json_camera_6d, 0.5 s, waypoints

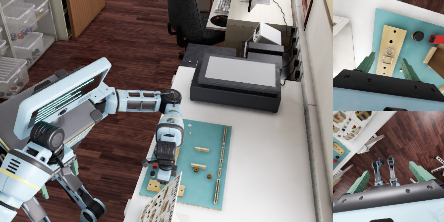R -338 229 1153, -1 76 65, -62 50 -61, 110. L -3 308 1519, -1 76 65, 22 -63 74, 72. Base. Camera 1257, 1 -76 -65
{"right": {"position": [-0.338, 0.229, 1.153], "rotation": [0.787, 0.406, -0.464, -0.616, 0.503, -0.606], "gripper": 0.110}, "left": {"position": [-0.003, 0.308, 1.519], "rotation": [-0.975, -0.153, 0.164, 0.224, -0.631, 0.743], "gripper": 0.072}, "base": [0.000, 0.000, 0.000]}

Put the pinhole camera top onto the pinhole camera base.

{"right": {"position": [-0.338, 0.229, 1.153], "rotation": [0.787, 0.406, -0.464, -0.616, 0.503, -0.606], "gripper": 0.110}, "left": {"position": [-0.002, 0.322, 1.531], "rotation": [-0.974, -0.155, 0.165, 0.226, -0.631, 0.742], "gripper": 0.072}, "base": [0.000, 0.000, 0.000]}
